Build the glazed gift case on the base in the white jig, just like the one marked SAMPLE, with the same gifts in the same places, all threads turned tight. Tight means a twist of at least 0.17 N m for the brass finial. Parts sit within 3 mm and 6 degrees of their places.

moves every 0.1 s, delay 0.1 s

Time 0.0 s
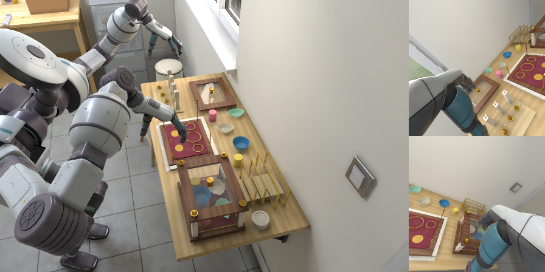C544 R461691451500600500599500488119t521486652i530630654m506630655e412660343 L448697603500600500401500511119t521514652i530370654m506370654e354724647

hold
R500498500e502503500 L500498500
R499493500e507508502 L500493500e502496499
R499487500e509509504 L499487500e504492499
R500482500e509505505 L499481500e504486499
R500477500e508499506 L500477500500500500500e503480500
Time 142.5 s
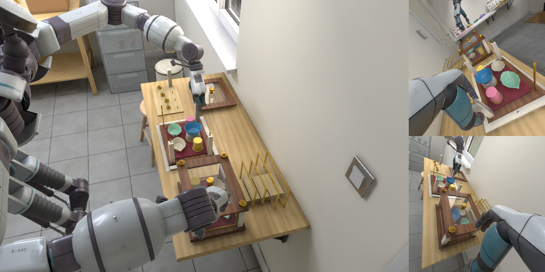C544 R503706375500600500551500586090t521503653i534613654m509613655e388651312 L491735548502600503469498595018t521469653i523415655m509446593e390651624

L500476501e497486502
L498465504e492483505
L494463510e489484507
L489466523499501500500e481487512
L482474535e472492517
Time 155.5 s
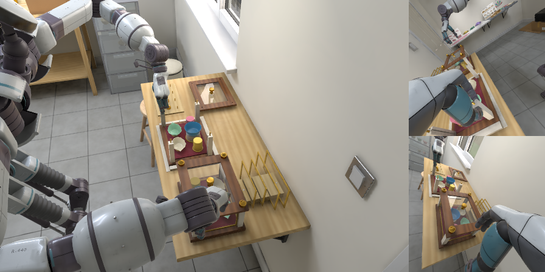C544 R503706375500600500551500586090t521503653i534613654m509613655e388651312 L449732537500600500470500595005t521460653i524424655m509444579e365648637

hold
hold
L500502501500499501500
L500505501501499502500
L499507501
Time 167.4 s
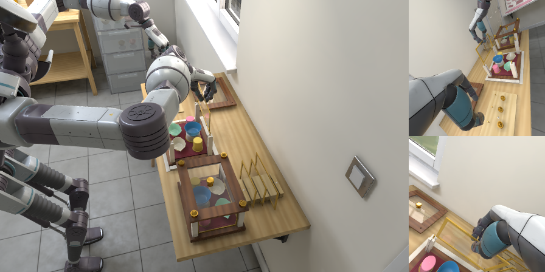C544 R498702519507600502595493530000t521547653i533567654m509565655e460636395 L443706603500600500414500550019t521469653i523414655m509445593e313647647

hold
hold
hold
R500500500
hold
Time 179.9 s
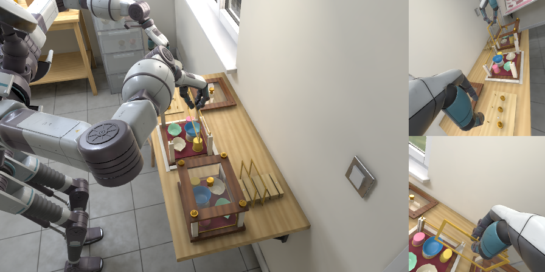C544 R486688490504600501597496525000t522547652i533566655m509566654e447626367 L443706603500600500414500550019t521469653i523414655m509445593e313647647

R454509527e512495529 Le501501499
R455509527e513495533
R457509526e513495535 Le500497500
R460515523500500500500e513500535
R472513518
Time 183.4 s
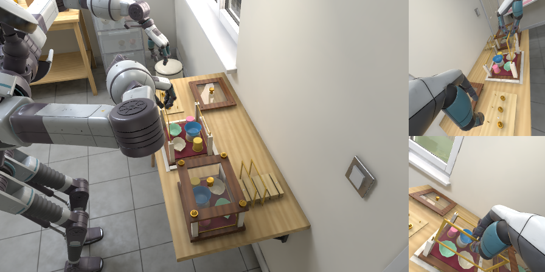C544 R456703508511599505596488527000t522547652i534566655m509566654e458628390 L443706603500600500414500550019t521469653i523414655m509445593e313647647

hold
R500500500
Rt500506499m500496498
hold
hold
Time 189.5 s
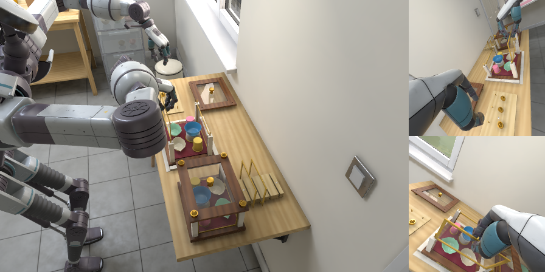C544 R456706509506600502596494528000t522547653i533566655m509567654e458630391 L443707603500600500414500550019t521469653i523414655m509445593e313647647

hold
hold
R501500500
hold
hold
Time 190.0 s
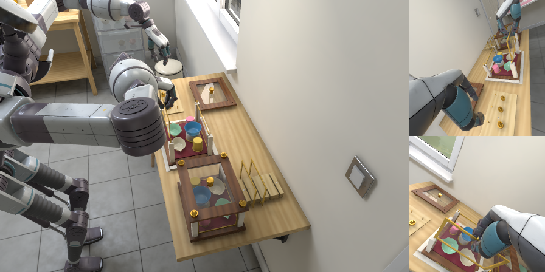C544 R457704509506600502596494528000t522547653i534566655m509566655e458628391 L443706603500600500414500550019t521469653i523414655m509445593e313647647

hold
hold
R499499499499501498500
R499499498498503497500
hold
hold
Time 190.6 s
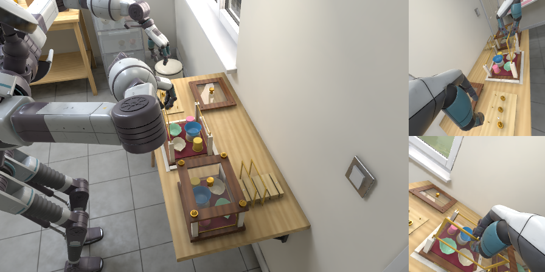C544 R456704508509600500596492526000t522547653i534566655m509566655e458628393 L443706603500600500414500550019t521469653i523414655m509445593e313647647

R500499499
hold
hold
hold
hold
R500502500
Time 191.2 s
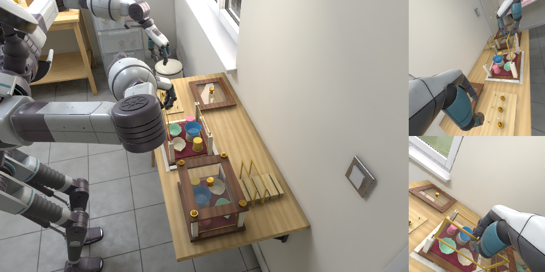C544 R456704508509600500596492526000t522547653i534566655m509566655e458627393 L443706603500600500414500550019t521469653i523414655m509445593e313647647

R501503499t502508497m499496498
R501505499
R500505499
hold
R500502499
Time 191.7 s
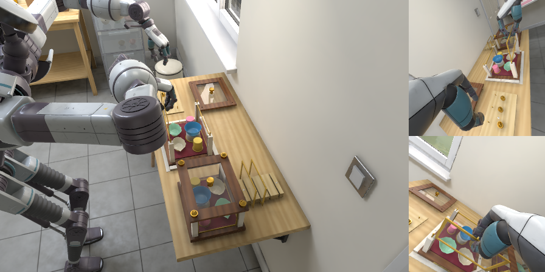C544 R456706508509600500596492526000t522547653i534566655m509566654e459629393 L443706603500600500414500550019t521469653i523414655m509445593e313647647

R500502500499500500500
R500504501
R500504503498500500500
R500505502
hold
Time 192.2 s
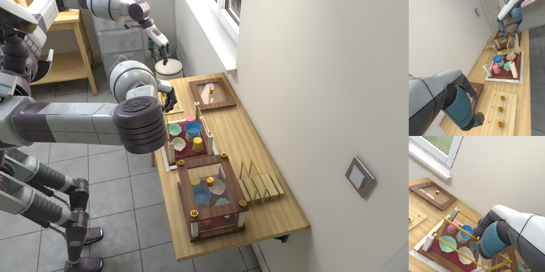C544 R456707508509600498596492526000t522547653i534567655m509566654e459629394 L443706603500600500414500550019t521469653i523414655m509445593e313647647

hold
hold
hold
R500500501
hold
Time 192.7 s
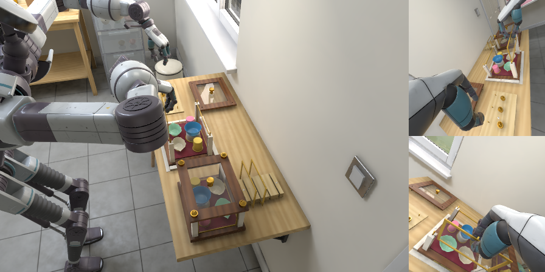C544 R456708508509600497596492526000t522547653i534567655m509566654e459630395 L443706603500600500414500550019t521469653i523414655m509445593e313647647

hold
hold
R500496500
R500492500e498492500
R500490500
R499491500
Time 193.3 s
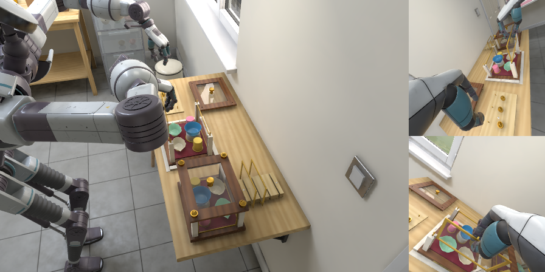C544 R457706508509600497596492526000t522547653i534567655m509566654e459628395 L443706603500600500414500550019t521469653i523414655m509445593e313647647

R499495500
R500498500
hold
hold
hold
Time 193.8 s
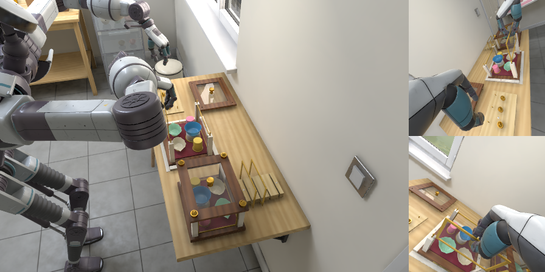C544 R456704508509600497596492526000t522547653i534567655m509566654e459627395 L443706603500600500414500550019t521469653i523414655m509445593e313647647

hold
hold
R500499501499498499500
R500499503499497499500
R500499503500497500500
hold
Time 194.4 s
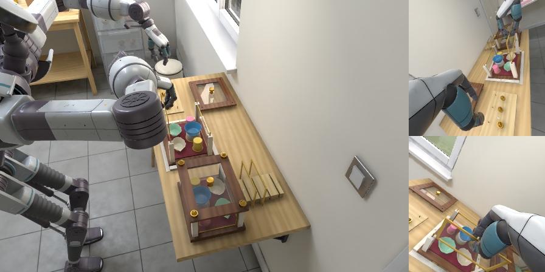C544 R456704509509599497596492528000t522547653i534567655m509566654e459626395 L443706603500600500414500550019t521469653i523414655m509445593e313647647

hold
hold
hold
hold
Rt501508498m500498499
hold
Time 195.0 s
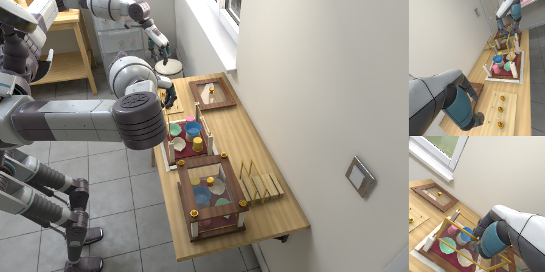C544 R456704509509600497595492529000t522547653i534567655m509566654e459627395 L443706603500600500414500550019t521469653i523414655m509445593e313647647

hold
R499500500500501500500
hold
hold
hold
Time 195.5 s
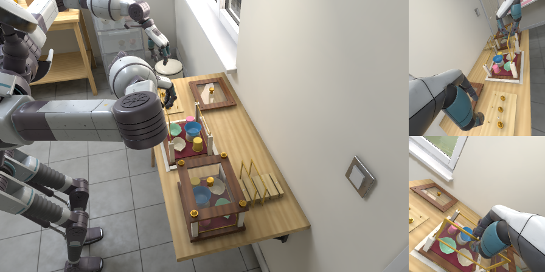C544 R456704509509600497595492529000t522547653i534567655m509567654e459627395 L443706603500600500414500550019t521469653i523414655m509445593e313647647

R499499500
hold
hold
hold
hold
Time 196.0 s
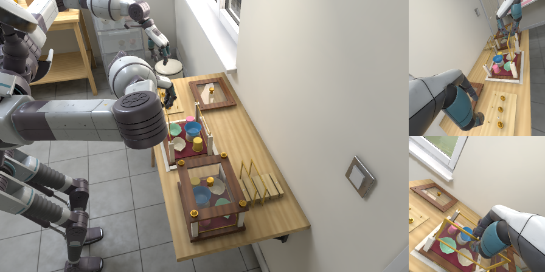C544 R456704509509600497595492529000t522547653i534567655m509567654e459627395 L443706603500600500414500550019t521469653i523414655m509445593e313647647

R500502500500501500500
R500503500500502500500
R500505500500502500500
R500505500
R500504501
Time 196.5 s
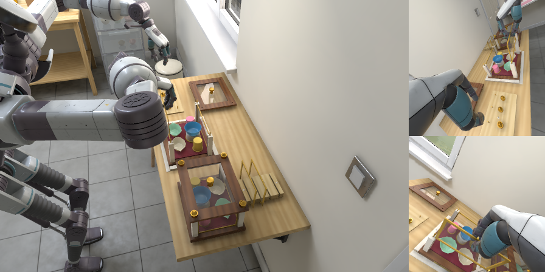C544 R456705509509600497596492526000t522547653i534567655m509567654e459627396 L443706603500600500414500550019t521469653i523414655m509445593e313647647

R500502501
R500502500501500500500
R500503499502500500500
R500504498502500500500
R500504498502500500500
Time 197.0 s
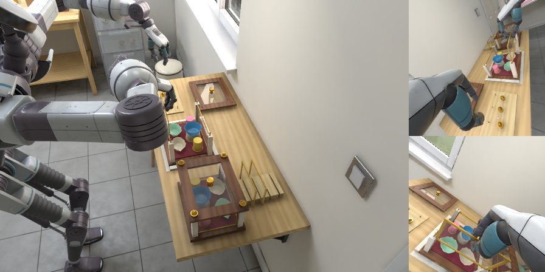C544 R456707509509600499596492526000t522547653i534567655m509567654e460629396 L443706603500600500414500550019t521469653i523414655m509445593e313647647

R500502499
hold
R500500500
hold
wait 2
R501508499e501502498
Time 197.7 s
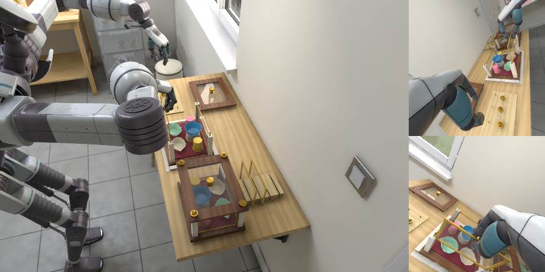C544 R456708509509600500596491526000t522547653i534567655m509567654e459631394 L443706603500600500414500550019t521469653i523414655m509445593e313647647

R501517498501500501500e501508497
R501525498e502515500
R500528499e503516503
R500530500
R500530500
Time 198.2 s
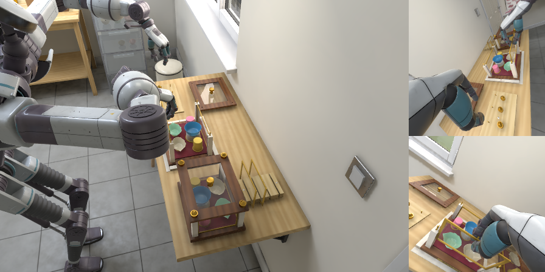C544 R456719508508600501596492526000t522547653i534567655m509567654e460636395 L443706603500600500414500550019t521469653i523414655m509445593e312647647

R499529500
R500525500e502516505
R500518500e501510505
R500511500e501505502
R500508500
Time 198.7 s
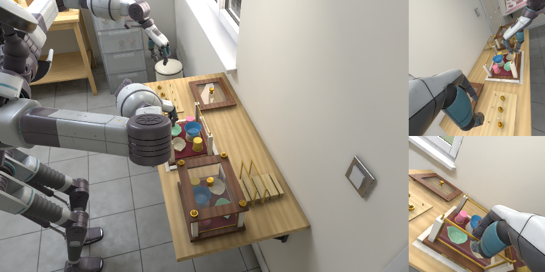C544 R457732508508600501596492526000t522547653i534567655m509567654e462645397 L443706603500600500414500550019t521469653i523414655m509445593e313647647

R500506500
R500503500
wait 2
Rt500506498i500497499
Rt500502500i500499500m500499500
Rt500499500i500501500m500501500
hold
Rt500499500i500501500m500501500
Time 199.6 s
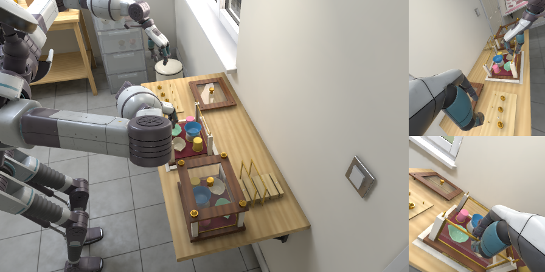C544 R457734508508600501596492526001t522546653i534568655m509567655e462647397 L443706603500600500414500550019t521469653i523414655m509445593e313647647

Rt500499500i500501500m500501500
Rt500497500i500503500m500503500
Rt500493500i500508500m500508500
Ri500508500m500508500
Rt500496500
Rt500499500
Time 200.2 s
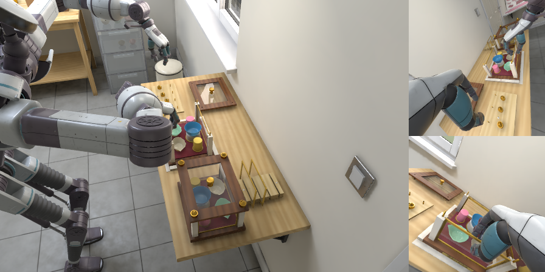C544 R457734508508600501596492526016t521539653i534576655m509576655e462647397 L443706603500600500414500550019t521469653i523414655m509445593e313647647

hold
hold
hold
R500488500t500501500i500499500m500499500
R502475498e497484494
R514469491e494477479
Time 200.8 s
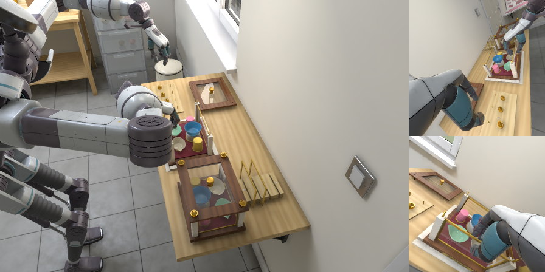C544 R457733508508600501596492526017t522539653i534577655m509577655e462646397 L443706603500600500414500550019t521469653i523414655m509445593e313647647

R527472482e489478468
R538478474500500501500e485484459
R544481471500500501500e483488456
R545489469500500502500e483495459
R546489470500500501500e483494462
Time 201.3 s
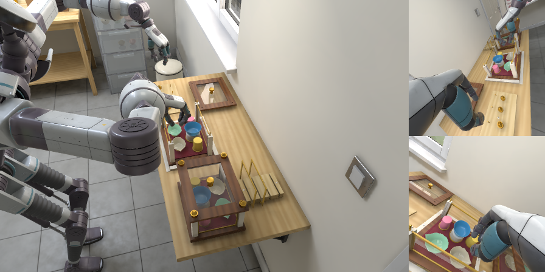C544 R471719498507600500596493526015t522540653i534576655m509576655e456636380 L443706603500600500414500550019t521469653i523414655m509445593e313646646

R545492469e484499468
R546491469500500500500e484499470
R545496468500501501500e486501475
R547495469500501501500e488499480
R546499469500500501500e490501484
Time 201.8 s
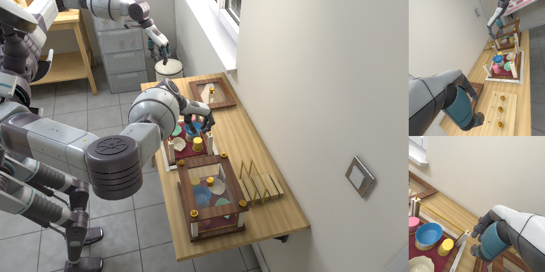C544 R496714482505600500596495526015t522540653i534576655m509576655e447635363 L443706603500600500414500550019t521469653i523414655m509445593e312647647

R546498469500500501500e491502486
R546499469e493503489
R546500469e494501491
R545505468500500501500
R546503469
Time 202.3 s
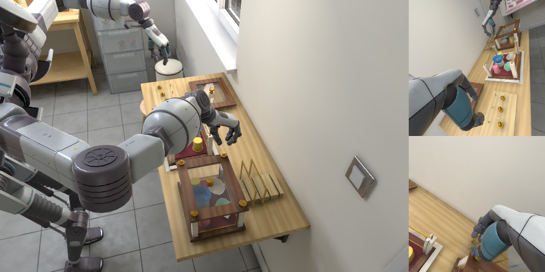C544 R520714465502600500597498526015t522540653i534576655m509576655e443636356 L443707603500600500414500550019t521469653i523414655m509445593e313647646

R545508469500501501500
R544511470e504507504
R542516472500500500500e505506506
R538521474500500500500
R526522482
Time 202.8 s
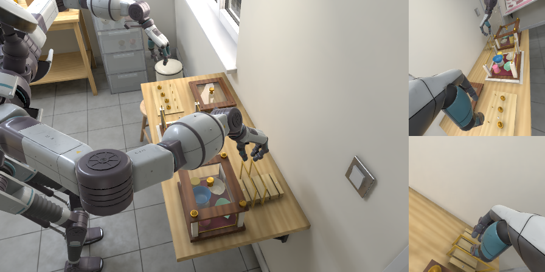C544 R544719448500600500597500526015t522540653i534576655m509576655e444639357 L443706603500600500414500550019t521469653i523414655m509445593e313647647

R513523490
R505514497
hold
hold
R499500500
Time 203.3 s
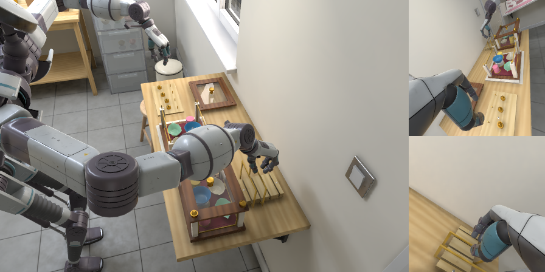C544 R552727443500600501597500525015t522540653i534576655m509576655e446643359 L443706603500600500414500550019t521469653i523414655m509445593e313647646

hold
hold
hold
hold
R500509500
R500518500
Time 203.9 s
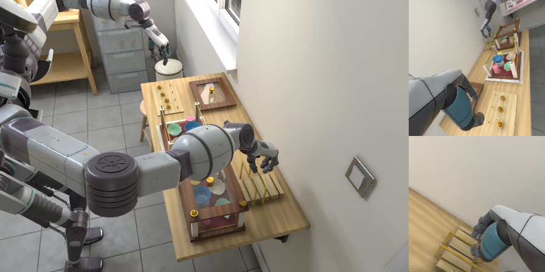C544 R551727443500600500597500525015t522540653i534576655m509576655e446643359 L443706603500600500414500550019t521469653i523414655m509445593e313647646

R500522500e503506504
R500518500
R500510500
hold
hold
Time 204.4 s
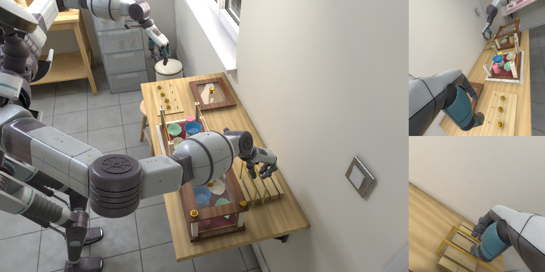C544 R552736443500600500597500525015t522540653i534576655m509576655e447647360 L443706603500600500414500550019t521469653i523414655m509445593e313647647

hold
Rt500502500i500497500m500498500
Rt500505500i500494500m500495500
Ri500494500m500495500
Rt500505500i500493500m500495500
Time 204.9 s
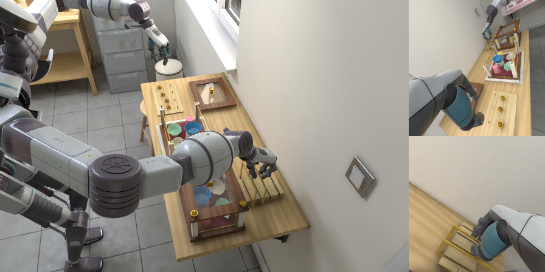C544 R552736443500600500597500525009t522543653i534572655m509573655e447646360 L443706603500600500414500550019t521469653i523414655m509445593e313647647

Rt500505500i500493500m500494500
Rt500505500m500494500
R500498500t500501500i499497499m500499500
R500490500t500504498i499497498m500500499
R500479500t501508497i499496498m499498498
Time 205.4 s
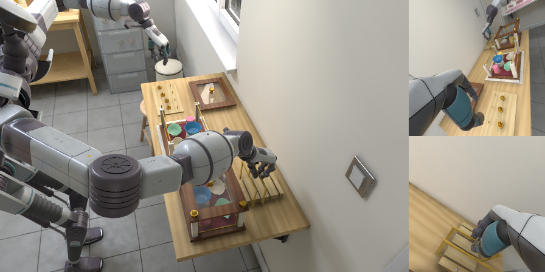C544 R551735443500600500597500525001t522546654i534566655m509567655e446646360 L443706603500600500414500550019t521469653i523414655m509445593e313647647

R500468501500498500500t501509497i499495498m499497498
R499462502500496500500e495483495
R495455506500492500500m500496498e494480494
R491450511500488500500e495482495
R485453518500486500500e495486495
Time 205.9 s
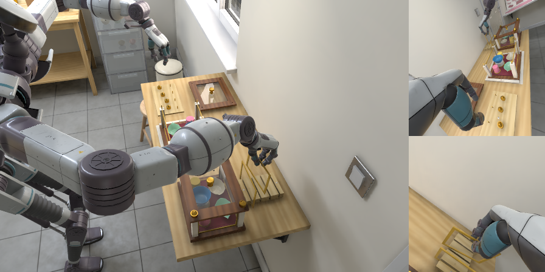C544 R550716445501600501594499534000t521547653i534566655m509567654e444640358 L443706603500600500414500550019t521469653i523414655m509445593e313647647

R481455525500485500500e496485498
R475464530500484501500e499489501
R473466535501483500500e499490501
R468478537500483501500e501495503
R468476539501482500500e503493506
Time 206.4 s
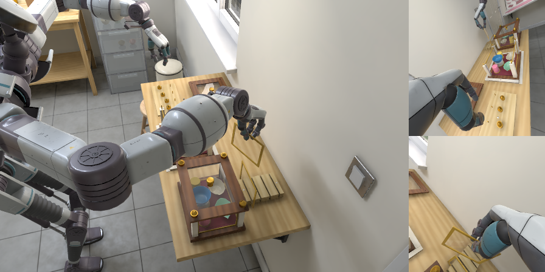C544 R538696460501600501580498560000t521547653i534566655m509567654e442633357 L443707603500600500414500550019t521469653i523414655m509445593e313647647

R466482541501481501500e505494509
R465488541501481501500e507498511
R466491542501481500500e508499513
R465494543501481500500e510500516
R465496543501481501500
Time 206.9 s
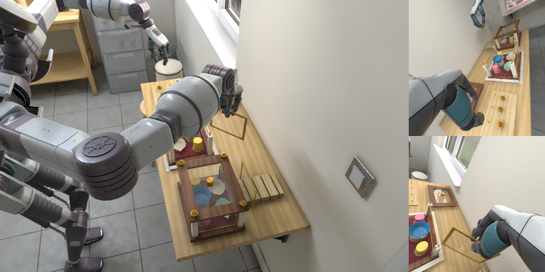C544 R520687482502600502555497583000t521547653i534566655m509567654e445630361 L443706603500600500414500550019t521469653i523414655m509445593e313647647

R464498543501481501500
R464499543501481501500e513503523
R464501543501481501500e513504524
R464502543501482501500e514506527
R465504543501482501500e514506529
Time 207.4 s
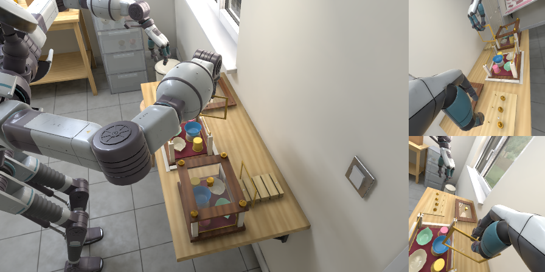C544 R500686505501600504523496597000t521547653i534566655m509567654e451631372 L443706603500600500414500550019t521469653i523414655m509445593e313647647

R465505542501483500500
R465506542501483500500
R465508542500484501500e513508535
R466509541500485501500e512508536
R466511540501486500500e510508534
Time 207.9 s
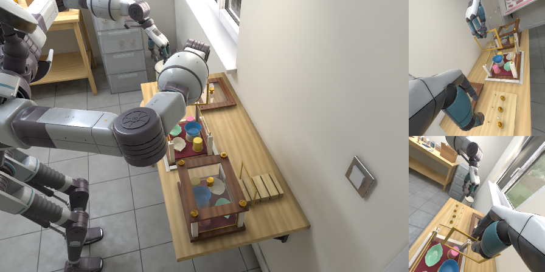C544 R482690528499600504492496600000t521547653i534566655m509567654e459635389 L443706603500600500414500550019t521469653i523414655m509445593e313647647

R468515537501487500500e509511534
R477515527501491501500e506510525
R487516515501495501500e504511515
R496510505e502508506
R499504501
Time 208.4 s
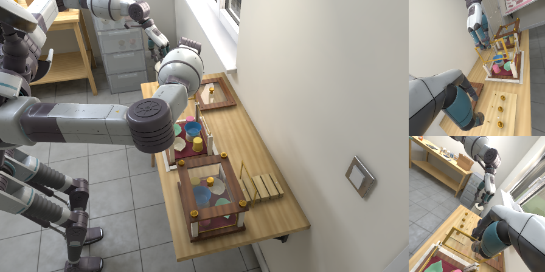C544 R469698542498600504474495597000t521547653i534566655m509567654e463640404 L443707603500600500414500550019t521469653i523414655m509445593e313647647

hold
R499500500500500500500
R500500500
hold
hold
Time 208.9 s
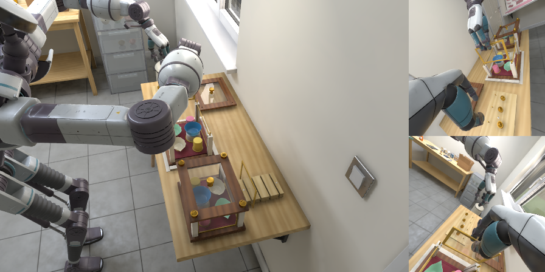C544 R469698542498600505474495597000t521547653i534566655m509567654e463641404 L443706603500600500414500550019t521469653i523414655m509445593e313647647

hold
R501504500500501500500
R501509501500503501500
R501511501499504501500
R501510501499503501500
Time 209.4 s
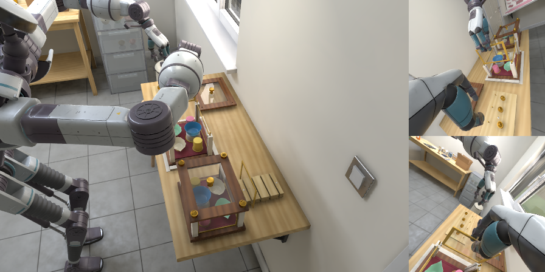C544 R470700542497600505477495597000t521547653i534566655m509567654e463642404 L443706603500600500414500550019t521469653i523414655m509445593e313647647

R501506500
hold
hold
hold
hold
R500500501
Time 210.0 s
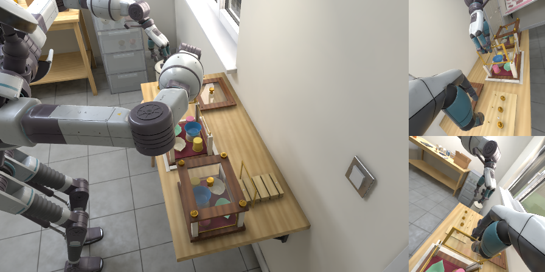C544 R470702542497600504479495598000t521547653i534566655m509567654e463643404 L443706603500600500414500550019t521469653i523414655m509445593e313647647

hold
R500500500
hold
hold
R499501500500501500500
R499503500
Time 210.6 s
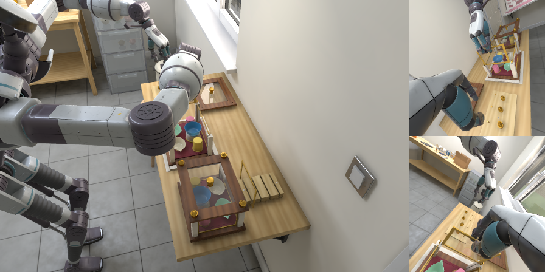C544 R470702542497600504479495598000t521547653i534566655m509567654e463643405 L443706603500600500414500550019t521469653i523414655m509445593e313647647

R500504500
R500504500
R501503500
R501503500
R500503500
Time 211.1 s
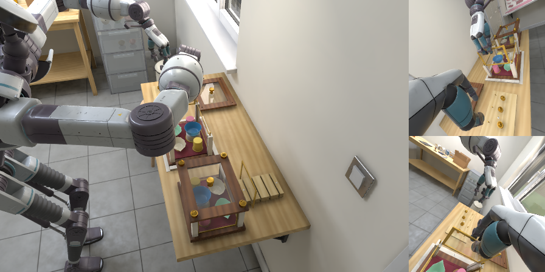C544 R470704543497600504480495598000t521547653i534566655m509567654e463643404 L443706603500600500414500550019t521469653i523414655m509445593e313647647

R499504500501500499500
R498504499501500498500e499496496
R497504499501500498500
hold
R499502499500500499500
